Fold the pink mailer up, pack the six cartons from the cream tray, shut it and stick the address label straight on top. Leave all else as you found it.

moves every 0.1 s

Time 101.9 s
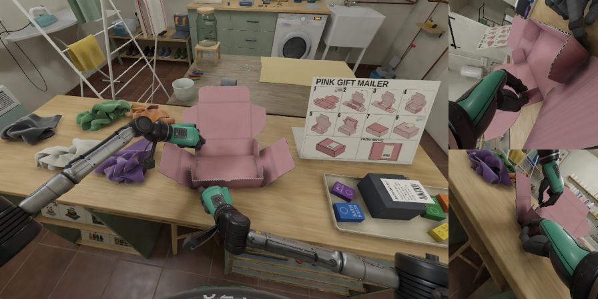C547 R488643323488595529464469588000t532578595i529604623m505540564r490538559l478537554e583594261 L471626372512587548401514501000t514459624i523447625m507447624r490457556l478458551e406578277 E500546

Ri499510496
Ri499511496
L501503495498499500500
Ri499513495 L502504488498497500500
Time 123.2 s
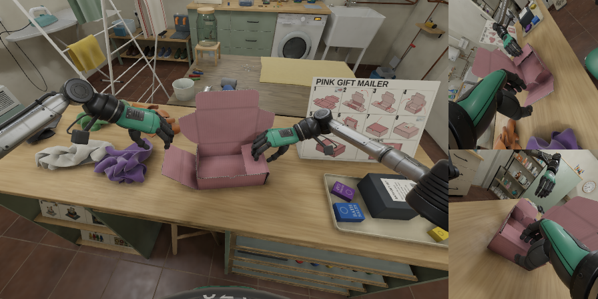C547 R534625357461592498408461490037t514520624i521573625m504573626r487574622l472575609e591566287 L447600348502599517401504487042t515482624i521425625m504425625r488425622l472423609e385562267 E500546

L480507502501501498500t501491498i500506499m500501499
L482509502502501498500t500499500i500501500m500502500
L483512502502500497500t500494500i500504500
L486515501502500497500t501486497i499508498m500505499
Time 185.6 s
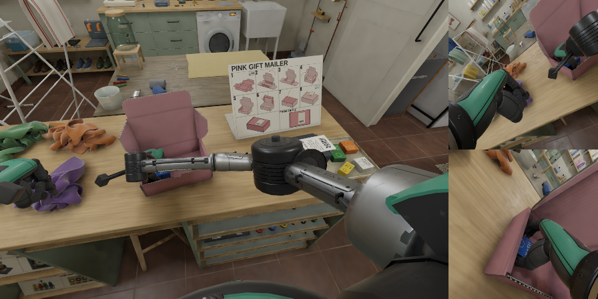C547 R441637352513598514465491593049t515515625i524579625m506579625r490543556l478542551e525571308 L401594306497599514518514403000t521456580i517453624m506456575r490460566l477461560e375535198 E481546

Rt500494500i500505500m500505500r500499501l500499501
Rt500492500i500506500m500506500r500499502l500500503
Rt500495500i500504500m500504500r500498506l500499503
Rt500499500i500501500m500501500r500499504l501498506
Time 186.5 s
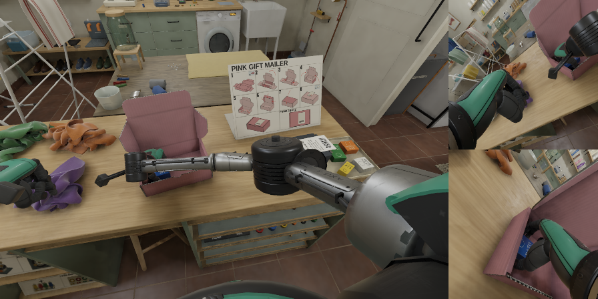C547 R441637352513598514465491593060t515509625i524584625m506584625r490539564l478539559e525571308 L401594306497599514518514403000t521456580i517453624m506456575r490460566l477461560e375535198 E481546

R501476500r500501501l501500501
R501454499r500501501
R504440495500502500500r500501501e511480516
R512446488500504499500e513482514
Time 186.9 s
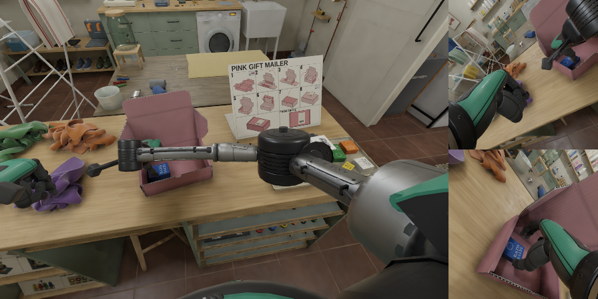C547 R441623351513598514466491594060t515509625i524584625m506584625r491540565l479539560e528567312 L401594306498599514518514403000t521456580i517453624m506456575r490460566l477461560e375534198 E481546

R527458483500505499500e524489513
R542471481499505499500e536496511
R554484487499505499500e547500510
R559491494499504499500e551499507
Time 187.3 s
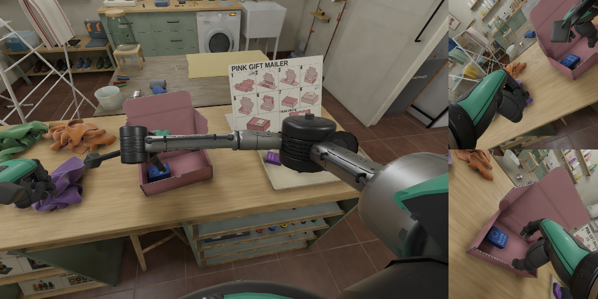C547 R455609345514598514472491596060t515510625i524584625m506584625r491540566l479539560e542564316 L401594306498599514518514403000t521456580i517453624m506456575r490460566l477461560e375535198 E481546

R561496502499504499500
R560497507499503499500
R559499512
R559499514499502499500e555490493
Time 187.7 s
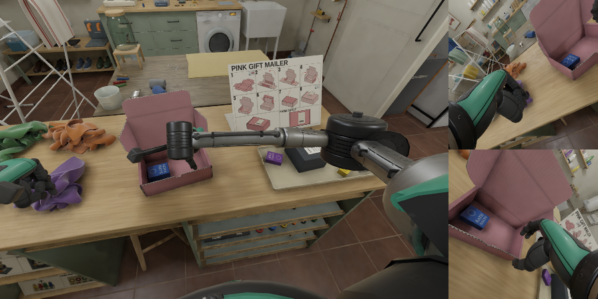C547 R479608347515598513476491597060t515510625i524584625m506584625r491540566l479539560e564563316 L401594306498599514518514403000t521456580i517453624m506456575r490460566l477461560e375534198 E481546

R559500517499503499500e553487490
R558500519499503499500e550486486
R557501520499506499500e544487484
R556502520499509499500e538487484
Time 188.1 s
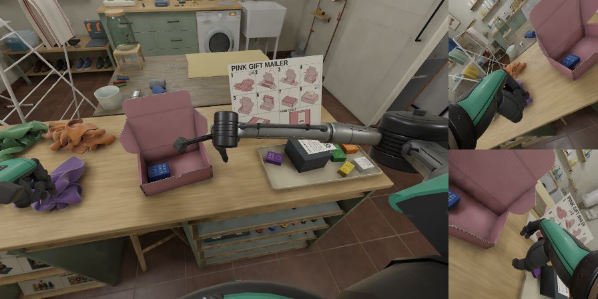C547 R502608354516598511481492598060t515510625i524584625m506584625r491540566l479539560e584558311 L401594306497599514518514403000t521456580i517453624m506456575r490460566l477461560e375534198 E481546

R556502520499512499500e533488484
R555502521500512499500e529487484
R555503521500513498500
R556505520499514498500
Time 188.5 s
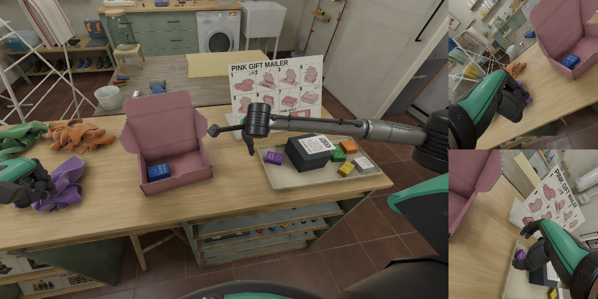C547 R524609362519598508497493600060t515510625i524584625m506584625r491540566l479539560e596553304 L401594306497599514518514403000t521456580i517453624m506456575r490460566l477461560e375534198 E481546

R555509520499516498500
R552514520499518499500
R542524516499519498500
R530529511499519498500
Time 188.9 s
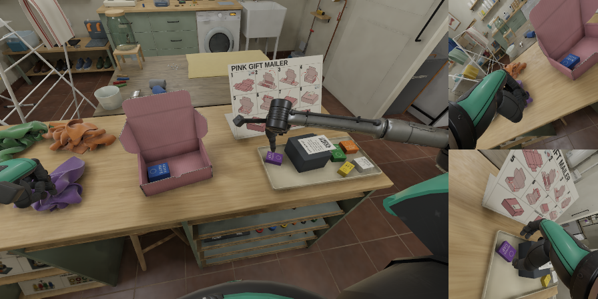C547 R545615369521598501521495598060t515510625i524584625m506584625r491540566l479539560e601551300 L401594306497599514518514403000t521456580i517453624m506456575r490460566l477461560e375534198 E481546

R514522505500513498500
hold
R500501500
hold
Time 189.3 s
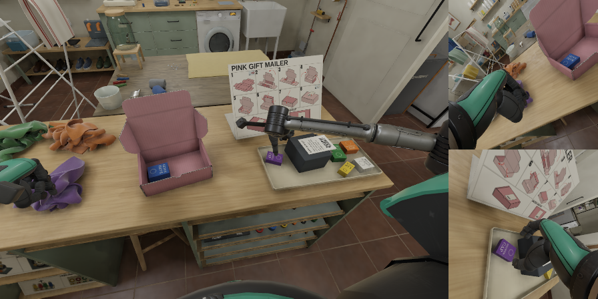C547 R549621370523597498532494595060t515510625i524584625m506584625r491540566l479539560e600554301 L401594306497599513518514403000t521456580i517453624m506456575r490460566l477461560e375534198 E481546

hold
R500515500
R501529500
R501535500e493509502
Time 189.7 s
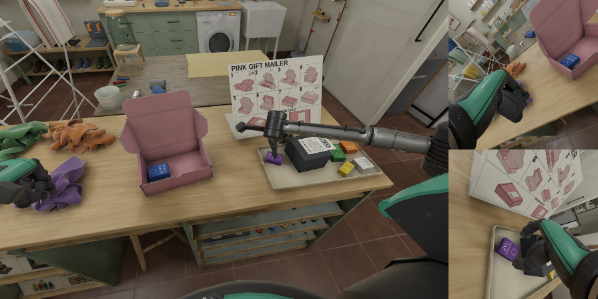C547 R549626370523597498531494595060t515510625i524584625m506584625r491540566l479539560e598556301 L401594306497599514518514403000t521456580i517453624m506456575r490460566l477461560e375534198 E481546

R500528500
R500522500
R500520499
R500511500
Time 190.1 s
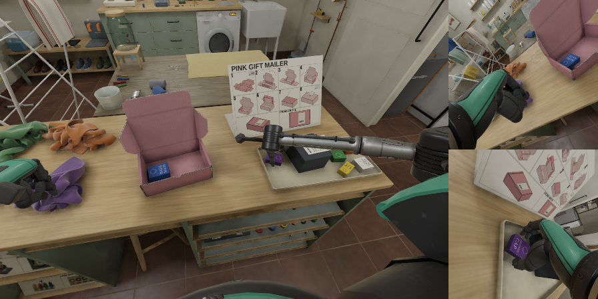C547 R549637371523597498531494595060t515510625i524584625m506584625r491540566l479539560e596559302 L401594306497599514518514403000t521456580i517453624m506456575r490460566l477461560e375535198 E481546

hold
R500501500
hold
Rt501500500
Rt501505500i500494500m500494500
Rt501511500i500489500m500489500
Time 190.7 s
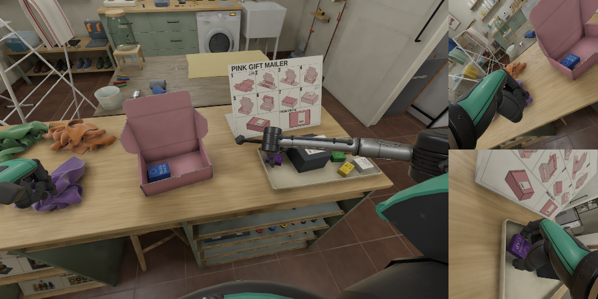C547 R549637371523597498531494595058t514510624i524583626m506583625r491540566l479539560e596560302 L401594306497599514518514403000t521456580i517453624m506456575r490460566l477461560e375535198 E481546

Rt501512500i500488500m500488500
R501500500500500500500t501511500i500495500m500495500
Rt501499500i500498500m500498500
Rt502513498i499493499m500493498r500500499l500500499
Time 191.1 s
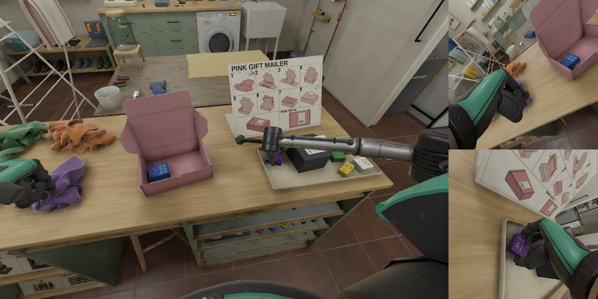C547 R549637371523597498531495595042t514517625i524574626m506574626r491540566l479539560e596560302 L401594306497599514518514403000t521456580i517453624m506456575r490460566l477461560e375535198 E481546

R500501500t503528492i498484496m499485495r500500497l500500497
Rt504541486i498479494m499481493
Rt504539486m499482493r500500497
Rt504540485i498478493m499479492r499500497l501500498
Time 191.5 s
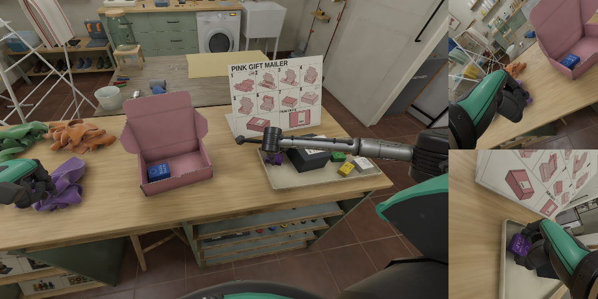C547 R549638371523597498531495595038t514519624i524572625m506572625r490540562l479539556e596560302 L401594306497599514518514403000t521456580i517453624m506456575r490460566l477461560e375535198 E481546

Rt503533490i498482495m500482494l501501498
Rt503526493i498485497m500486496r500500497l501501498
Rt503524494i498487497m500487496r500501497l500500498
R500497500t502520496i498489498m499489497l500500498
R500483500500499500500t502518496m499490497r500501498l500500498
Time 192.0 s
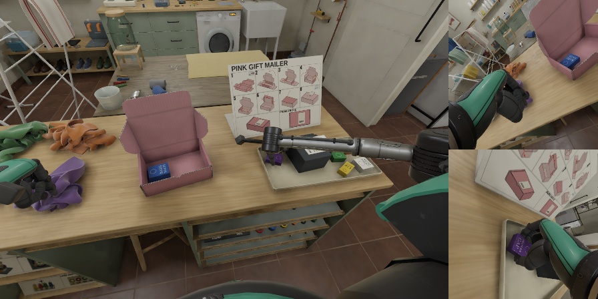C547 R549637371523597498531495595039t514518624i524572625m507572625r490541558l479540554e596560302 L401594306497599514518514403000t521456580i517453624m506456575r490460566l477461560e375535198 E481546

R499466500500498500500i499490498r500501498l500501498
R494453498500494500500t502520496
R487450495500490500500t502525494i499487497m500488496r499501499
R476455491500487500500t503532491i498483496m500484495r499501499l500501499
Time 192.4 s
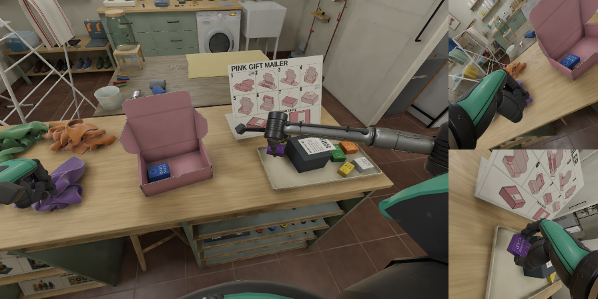C547 R547622370523597500524494597039t514518624i524572625m506572625r490542556l478541552e600554301 L401594306497599514518514403000t521456580i517453624m506456575r490460566l477461560e375535198 E481546

R464463487500485500500t504537489i498481495m499482494
R455475484500485500500t504538487r500501499e490497511
R450484482499486500500t504535489i498483495m499484494
R448491481499486500500t503529492i498486496m500487495
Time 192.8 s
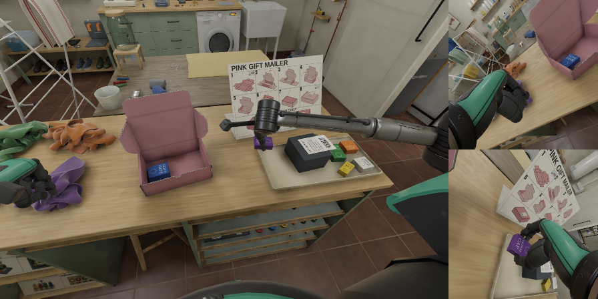C547 R530610364523597505504494600038t514518624i524571625m506571625r490543556l478542551e597552304 L401594306497599513518514403000t521456580i517453624m506456575r490460566l477461560e375534198 E481546

R447494480500486500500t502523495i498489498m500489497
R448496481500487500500t502521496i498490498m500490497
R448498480500487500500t502519496m499491497e470509515
R447499481500487501500t502518497i499490498e468507515
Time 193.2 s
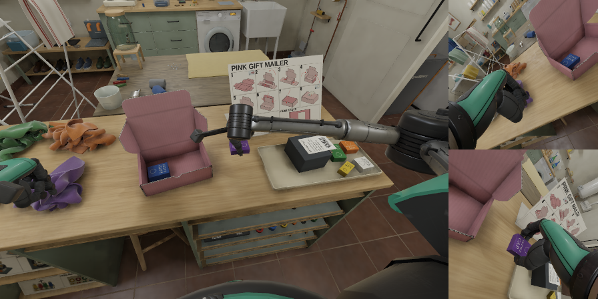C547 R509608356522597508486495599039t514518624i524572626m506572625r490543555l478542551e586557310 L401594306497599514518514403000t521456580i517453624m506456575r490460566l477461560e375534198 E481546

R447499481500489501500i499491498m500492497
R447501481500492500500t501522495i499489497m500490497
R447501481500496500500t502525494i499489497
R447502482500498500500i499488497m499489497e451509510
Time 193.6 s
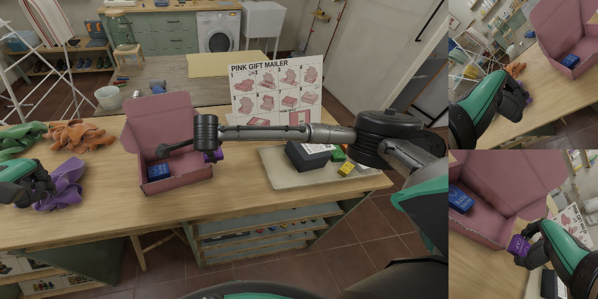C547 R488609349521597511474495596039t514517624i524571625m506572625r490543555l478542551e570561315 L401594306497599513518514403000t521456580i517453624m506456575r490460566l477461560e375535198 E481546

R447502484500498501500t502527493m499488496
R446502486t503529492i498486496m500487495
R446504488500498501500t502527493i498487497m500487496
R445506492500497500500t503530491i498485496m500486495
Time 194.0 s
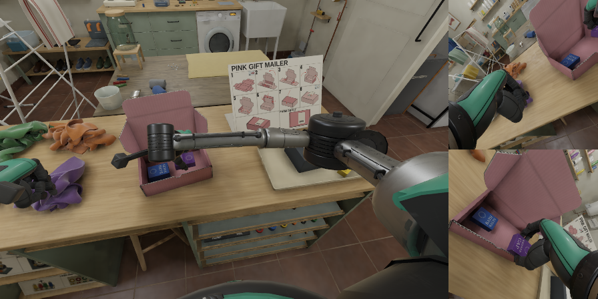C547 R466610343520597511472495596039t514518624i524571625m507572625r490543555l478542551e550564317 L401594306497599513518514403000t521456580i517453624m506456575r490460566l477461560e375535198 E481546

R446507497500496500500t503534490i498483496m499484495e449499495
R449510509500496501500t504536488i498482495m499483494
R457512519501496501500t503535489
R474509517501497501500t503533490i498483495m499484494
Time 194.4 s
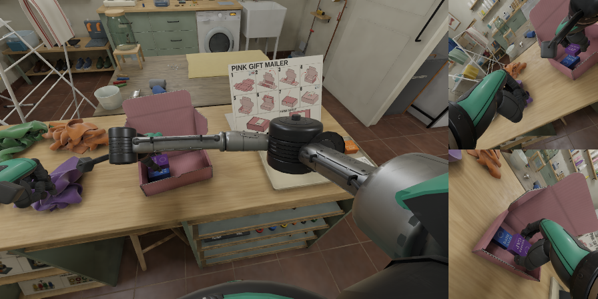C547 R446614346520597512467495594038t514519624i524571625m506572625r490543555l478542551e531563314 L401594306497599514518514403000t521456580i517453624m506456575r490460566l477461560e375534198 E481546

Rt503531491i498484496m499485495
Rt503529492i498485496m500486495
Rt502522495i499489498m500490497
Rt502518496i499491498m500491497
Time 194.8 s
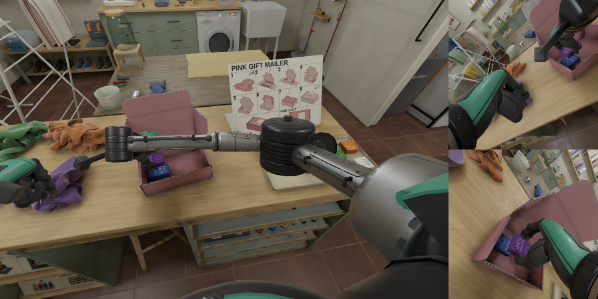C547 R444615348519597513466494594038t514518624i524571625m507572625r490543555l478542551e529563313 L401594306497599514518514403000t521456580i517453624m506456575r490460566l477461560e375534198 E481546

hold
R499502502t501518497
R496512509t502522496i499489498m499490497
R493523516500501500500t502527494i499487497m499488496
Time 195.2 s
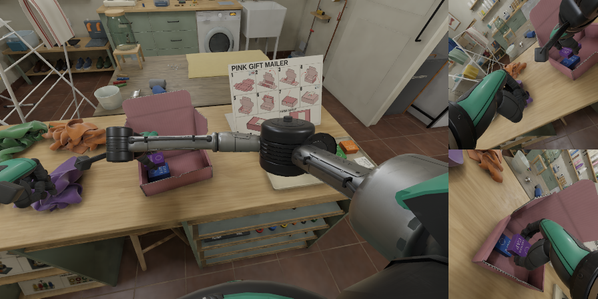C547 R443616349519597513466494594039t514517624i524571625m506572625r490543555l478542551e528564313 L401594306497599514518514403000t521456580i517453624m506456575r490460566l477461560e375534198 E481546

R494531514t503531492i498486497m499486496
R497533507t503534490i498484496m500485495
R499528501t503536489i498482495m500483494
R500518500t503536488
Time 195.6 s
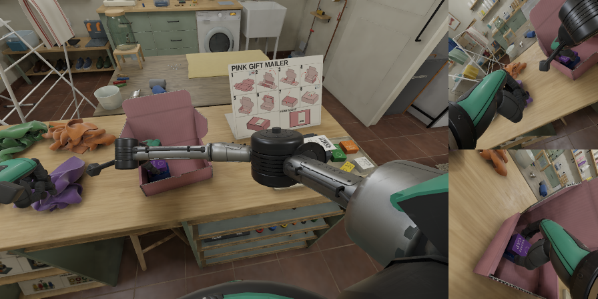C547 R442628353519597512467495594038t514518624i524571625m507572625r490543555l478542551e524568309 L401594306497599513518514403000t521456580i517453624m506456575r490460566l477461560e375534198 E481546

R501508500t503535489
R501503500t503527493i498486497m499487496r500501500
Rt503521496i498489498m499489497
Rt503519496i499490498m499490497
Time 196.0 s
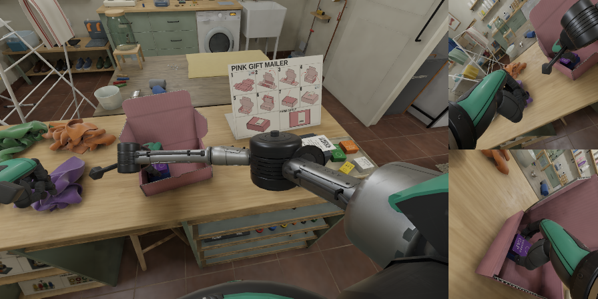C547 R442631353519597513467494594039t514518624i524572626m506572625r490543556l478542551e524568309 L401594306497599514518514403000t521456580i517453624m506456575r490460566l477461560e375534198 E481546

hold
Rt501510499i500495499m500495499
Rt500501500i499500500m501500500
Rt500499500i500501500m500501500
Ri500502500m500502500
Rt500499500i500502500m500502500
Rt500498500i500502500m500502500
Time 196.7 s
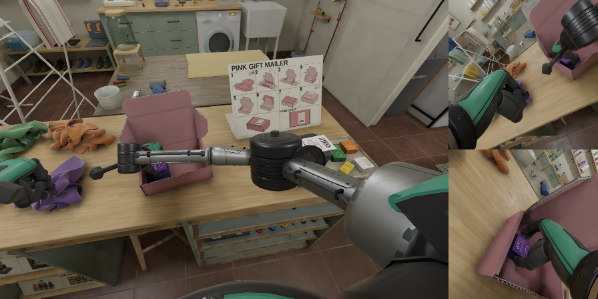C547 R442631353519597513467494594045t513515624i524575626m507575626r490543556l478542551e524568309 L401594306497599514518514403000t521456580i517453624m506456575r490460566l477461560e375534198 E481546

Rt501493500i500508500m500507500r500498503l501498502
Rt501495500r500499503l500499503
Rt501498500i500505500r500498506l501498506
Rr500499503l500500504
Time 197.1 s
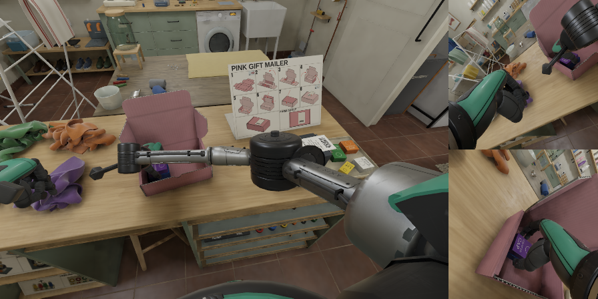C547 R442631353519597513467494594056t514511624i524582626m507582626r490541560l478540555e524569309 L401594306497599514518514403000t521456580i517453624m506456575r490460566l477461560e375534198 E481546

Rr500497504l500500502
Rr500498503l500500502
Rr500499503
hold
Rr500501502l500500501
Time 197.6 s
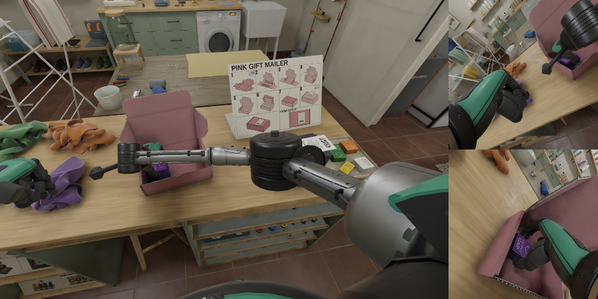C547 R442631353519597513467494594055t515511624i524582626m507582626r490539564l478540558e524569309 L401594306497599514518514403000t521456580i517453624m506456575r490460566l477461560e375534198 E481546

R500496500t500498500i500502500m500502500e499495503
R500477500
R503456498l501499501
R513450489499501499500
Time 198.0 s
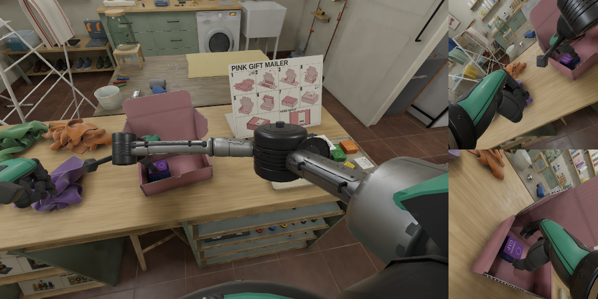C547 R442620352519597513467494594059t514510624i524583626m507584626r490540566l479539559e526565311 L401594306498599514518514403000t521456580i517453624m506456575r490460566l477461560e375534198 E481546

R526457480
R541471479e540494514
R552482485499500499500
R558492493
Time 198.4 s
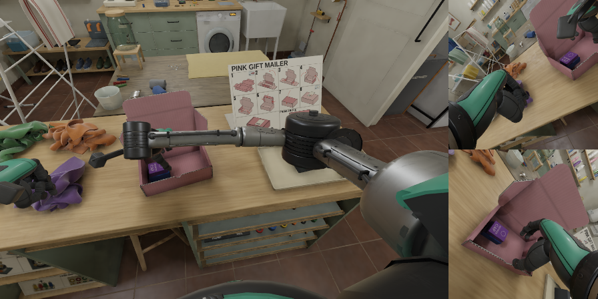C547 R459609345519597512467495594059t514510624i524584626m507584626r490540566l479539560e541563317 L401594306498599514518514403000t521456580i517453624m506456575r490460566l477461560e375535198 E481546

R560496500
R560498506498501499500e557495500
R559499511e557491497
R559500514
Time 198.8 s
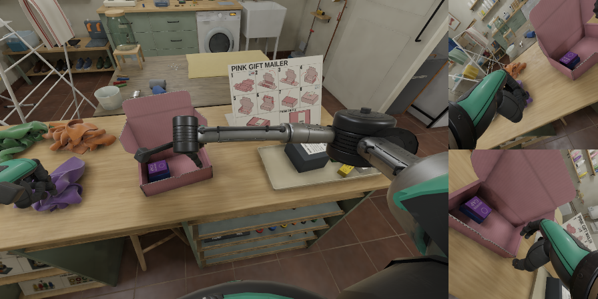C547 R482608348520597511468496595059t514510624i524584626m507584626r490540566l479539560e564561317 L401594306498599514518514403000t521456580i517453624m506456575r490460566l477461560e375534198 E481546

R558500515
R558500514
R558499512
R559500508e550481477
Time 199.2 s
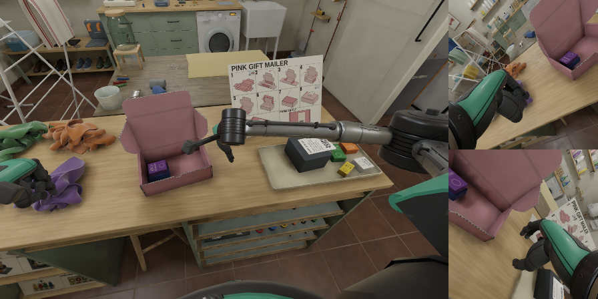C547 R505608353520597511468496595059t514510624i524584626m507584626r490540566l479539560e585557310 L401594306498599514518514403000t521456580i517453624m506456575r490460566l477461560e375534198 E481546

R559499506499501499500
R559499505
R559499505
R559499504
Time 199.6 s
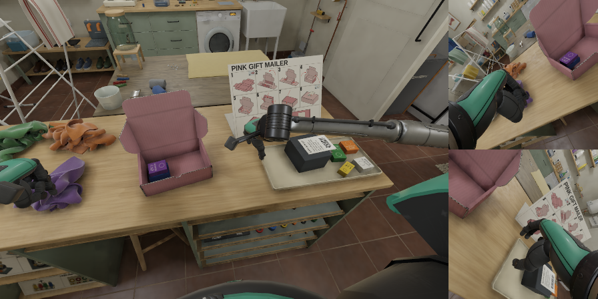C547 R529608355521597510469497595059t514510624i524584626m507584626r490540566l479539560e604548299 L401594306498599514518514403000t521456580i517453624m506456575r490460566l477461560e375534198 E481546

R560499504499500499500
R559499505
R559499505
R559500505500501499500
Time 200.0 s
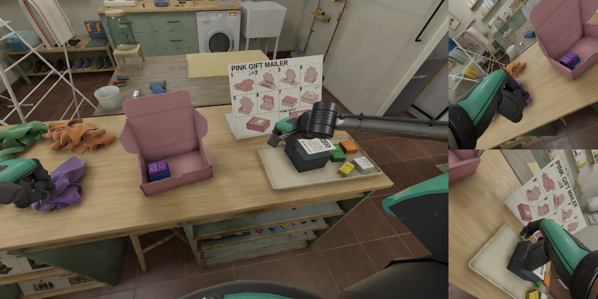C547 R552607356522597509469498595059t514510624i524584626m507584626r490540566l479539560e616538283 L401594306497599514518514403000t521456580i517453624m506456575r490460566l477461560e375534198 E481546

R560500505
R559500505499501500500
R559500505
R559500505499501499500e507485474
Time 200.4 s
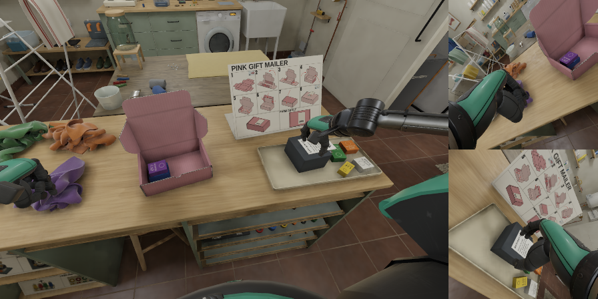C547 R576608358522597508470499595059t514510624i524584626m507584626r490540566l479539560e621529271 L401594306497599514518514403000t521456580i517453624m506456575r490460566l477461560e375534198 E481546

R560501505
R559501506
R560503505499501499500
R559503505
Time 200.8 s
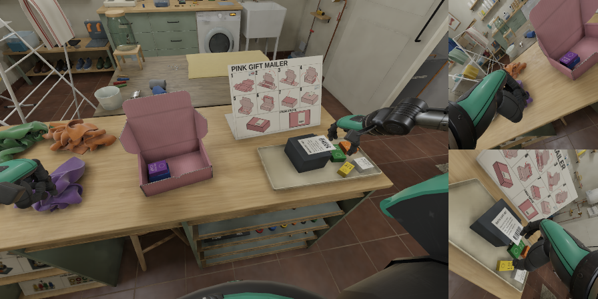C547 R600609360524597507471501596059t514510624i524584626m507584626r490540566l479539560e622524264 L401594306497599514518514403000t521456580i517453624m506456575r490460566l477461560e375535198 E481546

R558505505499501499500
R558509505499501499500
R556515505498501499500
R547527505498501498500
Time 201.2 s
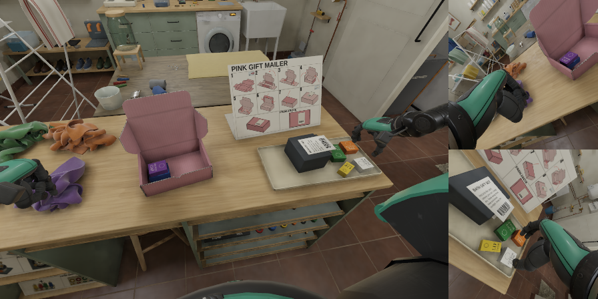C547 R623613362524597504472503596059t514510624i524584626m507584626r490540566l479539560e622523264 L401594306497599514518514403000t521456580i517453624m506456575r490460566l477461560e375535198 E481546

R535536504498501498500
R518529501
R507512500
hold
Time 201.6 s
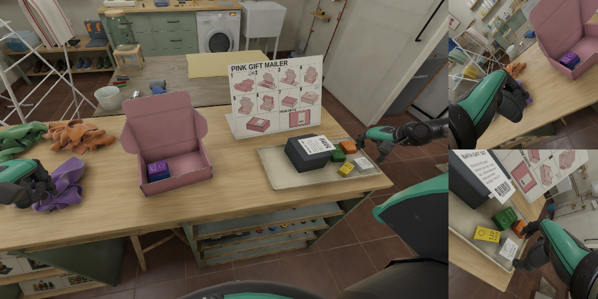C547 R630623363526597502473505596059t514510624i524584626m507584626r490540566l479539560e621528269 L401594306497599513518514403000t521456580i517453624m506456575r490460566l477461560e375535198 E481546

hold
hold
R504513499500501500500
R507526499
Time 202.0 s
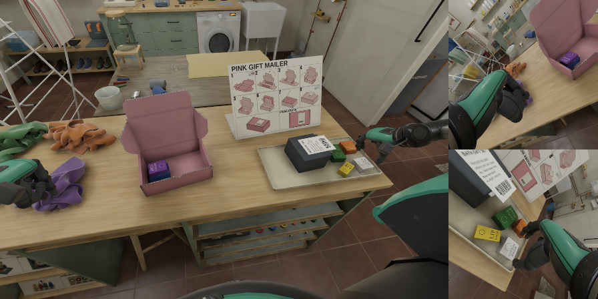C547 R631625362526597502473505596059t514510624i524584626m507584626r490540566l479539560e622528270 L401594306497599514518514403000t521456580i517453624m506456575r490460566l477461560e375535198 E481546

R506530498
R503524499
R501519499
R500517500
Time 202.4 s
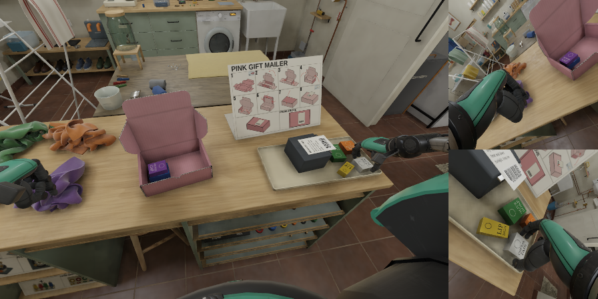C547 R632635362526597502473505596059t514510624i524584626m507584626r490540566l479539560e620533274 L401594306497599514518514403000t521456580i517453624m506456575r490460566l477461560e375535198 E481546

R500510500
hold
Rt501499500
hold
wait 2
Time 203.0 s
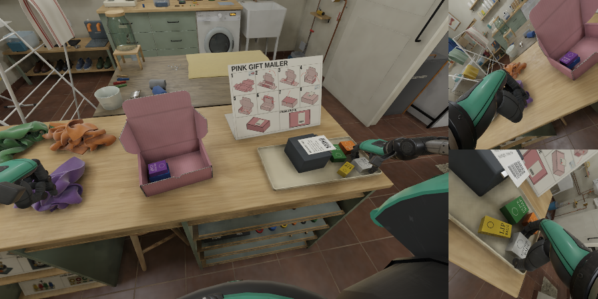C547 R632637362526597502473505596058t515511624i524584626m507584626r490540566l479539560e620534275 L401594306497599514518514403000t521456580i517453624m506456575r490460566l477461560e375535198 E481546

Rt501502500i500498500m500497500
Rt501508500i500493500m500491500
Rt500511500i500489499m500489499
R500500500t500510499i499496499m500495498r500500499l500500499
